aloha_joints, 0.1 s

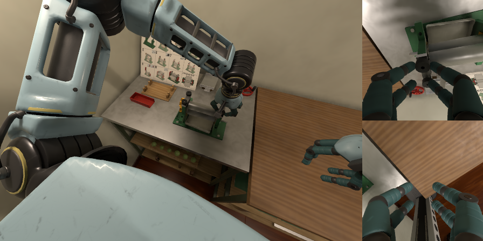R joints 84 73 -68 128 -82 104 -4, 371 -266 214, 0 0 -100, -51 -86 0, 32, tips 19 -24 131, 19 24 131, -19 24 131, -19 -25 131. L joints 128 17 -124 108 -79 56 167, 476 30 179, 32 -3 -95, 10 100 0, 22, tips 19 19 132, 19 -19 131, -19 -19 131, -19 18 131. Torso joints 713. Base. Head 29 56. Camera 116 33 561, 49 27 -83, 48 -88 0
[2.238, 0.290, -2.168, 1.877, -1.371, 0.985, 2.908, 0.20, 0.019, 0.019, 0.132, 0.019, -0.019, 0.131, -0.019, -0.019, 0.131, -0.019, 0.018, 0.131, 1.459, 1.274, -1.187, 2.227, -1.431, 1.807, -0.077, 0.29, 0.019, -0.024, 0.131, 0.019, 0.024, 0.131, -0.019, 0.024, 0.131, -0.019, -0.025, 0.131, 0.713, 0.000, 0.000, 0.000, 0.498, 0.979]

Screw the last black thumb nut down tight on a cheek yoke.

[2.220, 0.328, -2.155, 1.890, -1.381, 0.960, 2.754, 0.04, 0.019, 0.005, 0.126, 0.019, -0.001, 0.124, -0.019, -0.001, 0.123, -0.019, 0.000, 0.124, 1.459, 1.274, -1.187, 2.227, -1.431, 1.808, -0.076, 0.29, 0.019, -0.025, 0.131, 0.019, 0.024, 0.131, -0.019, 0.025, 0.131, -0.019, -0.025, 0.131, 0.713, 0.000, 0.000, 0.000, 0.497, 0.979]
